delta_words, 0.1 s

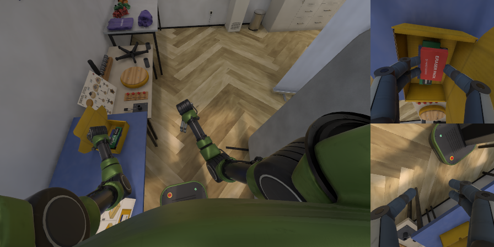R 2 814 430, -8 97 -25, -30 -26 -92, 59, tips 0 -39 145, 12 38 147, -12 38 147. L -560 876 348, -6 99 15, -100 -7 6, 38, tips 0 28 144, 12 -27 146, -12 -27 146. Base. Camera 992, 0 87 49, 100 0 0

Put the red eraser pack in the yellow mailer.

R right 0 tipaway 0 open 1t500500500i500500500m500501500 L up 1 away 27 cw 2 close 15t500485496i500512497m500512497 B500500500
